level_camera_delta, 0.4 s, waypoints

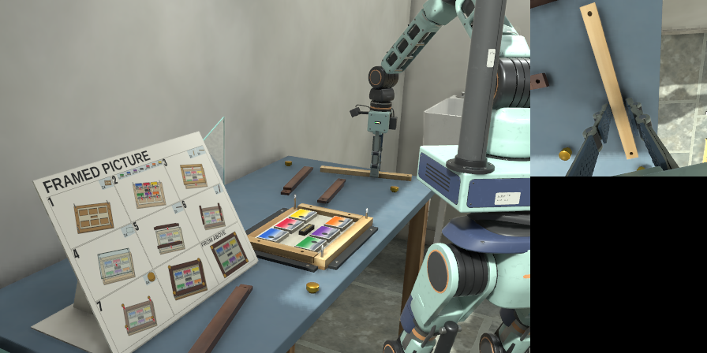R 349 491 1727, -1 100 -1, 29 1 96, 31. Base. Camera 516, 1 29 96, 100 -2 0

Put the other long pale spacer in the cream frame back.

R501500500500500500481 B500500500
